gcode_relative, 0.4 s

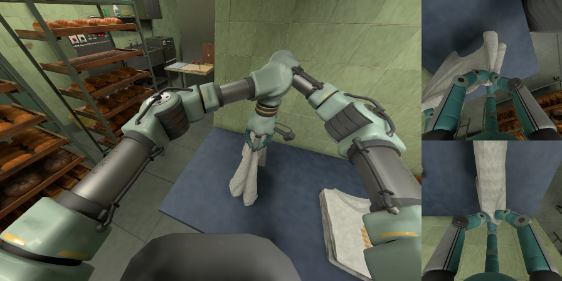R 661 -247 374, 13 -5 -99, 79 60 7, 4, tips 0 -11 146, 11 6 147, -6 4 148. L 474 -163 375, 0 0 -100, -92 38 0, 4, tips 0 1 147, 11 -9 147, -12 -9 146. Base. Head 0 42. Camera 112 -3 741, 74 0 -67, 0 -100 0

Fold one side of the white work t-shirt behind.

T1 G91 G1 X0.0 Y0.0 Z0.0 A0.0 B0.0 C0.0 S41.3
T2 G91 G1 X0.0 Y0.0 Z0.0 A0.0 B0.0 C0.0 S41.5
